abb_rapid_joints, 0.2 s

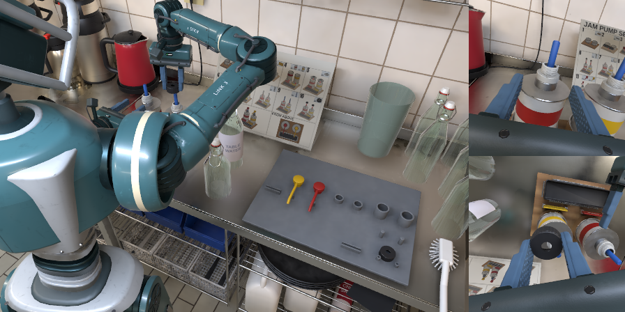R joints 107 36 -96 91 -72 93 -126, 481 -153 275, -5 6 -100, -1 100 6, 36. L joints 23 24 -53 109 -36 -34 -114, 529 2 161, 90 -44 -1, -44 -90 0, 60. Torso joints 504. Base. Camera -400 -401 819, 73 6 -68, 7 -100 0
T_ROB_R: MoveAbsJ [107.2,36.4,-95.8,90.7,-71.8,93.0,-126.0], vmax, fine, tool0;
T_ROB_R: g_MoveTo 36.1;
T_ROB_L: MoveAbsJ [23.0,23.6,-53.3,108.9,-36.3,-33.6,-114.0], vmax, fine, tool0;
T_ROB_L: g_MoveTo 60.3;
Set_torso [504.2];
Set_base [0.0,0.0,0.0];

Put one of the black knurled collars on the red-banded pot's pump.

T_ROB_R: MoveAbsJ [104.9,25.5,-95.5,78.6,-74.3,93.0,-134.5], vmax, fine, tool0;
T_ROB_R: g_MoveTo 0.0;
T_ROB_L: MoveAbsJ [23.0,23.7,-53.3,108.9,-36.2,-33.6,-114.0], vmax, fine, tool0;
